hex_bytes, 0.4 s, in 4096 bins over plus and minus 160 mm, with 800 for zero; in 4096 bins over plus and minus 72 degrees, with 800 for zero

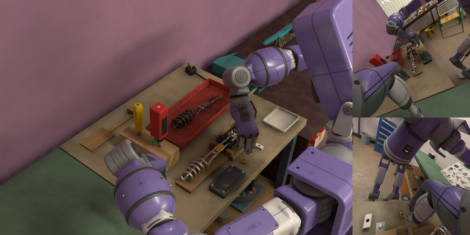R 242 1004 1063, 0 100 -1, 26 -1 -97, 11, tips 16 29 124, 15 65 126, 7 43 74, -10 40 66. L -37 943 829, -1 100 1, -49 0 -87, 66, tips 15 8 124, 16 -102 125, 6 -43 74, -10 -40 66. Base. Camera 1926, 1 64 77, 100 -2 0

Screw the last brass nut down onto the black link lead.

7FD80A8987FE7FF7D8E3E80080080080080080080080080080080080080080080080080080050B800800800800800800800800800800800800800800800
